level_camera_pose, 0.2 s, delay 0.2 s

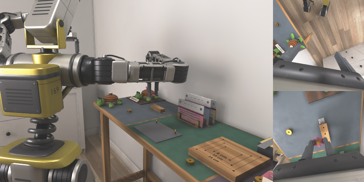R 93 283 1102, 0 100 0, 89 0 46, 33. L -386 66 1132, 0 100 0, -99 0 17, 110. Base. Camera 383, 0 23 97, 100 0 0
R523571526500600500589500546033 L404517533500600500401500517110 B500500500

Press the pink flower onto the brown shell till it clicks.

R497564538500600501594500534023 L403517533
